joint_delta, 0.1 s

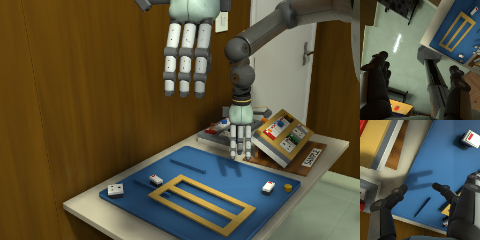R joints 75 57 -100 118 -74 -19 50, 401 -278 98, 1 -2 -100, -16 99 -2, 53, tips 0 -36 145, 23 99 133, 0 35 146, -23 101 131. L joints -26 136 50 124 -74 40 -110, 417 246 457, 0 0 -100, 0 -100 0, 126, tips 0 76 145, 23 -74 147, 0 -74 147, -23 -74 147. Torso joints 892. Base. Camera 279 813 598, 27 -90 -35, -96 -28 -2

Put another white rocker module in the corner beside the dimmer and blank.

R509453456560507471702501t500500500i500503497m500500500r500503497 B500500500
